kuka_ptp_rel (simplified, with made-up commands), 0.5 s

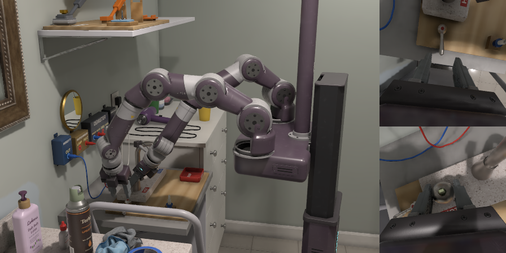R joints -34 51 53 42 -88 23 -62, 577 53 78, 64 -4 -77, -5 -100 1, 44. L joints 15 58 14 76 39 41 53, 534 220 110, 7 -40 -91, -99 -16 -1, 46. Torso joints 823. Base. Camera -241 1446 782, 36 -89 -29, -93 -38 -1

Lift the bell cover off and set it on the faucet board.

R: PTP_REL {A1 -1.14, A2 -18.38, A3 4.07, A4 13.66, A5 2.24, A6 0.68, A7 -1.42}
R: GRIP(33.8)
L: PTP_REL {A1 -2.04, A2 -3.09, A3 4.20, A4 -1.97, A5 -6.77, A6 -2.38, A7 -46.72}
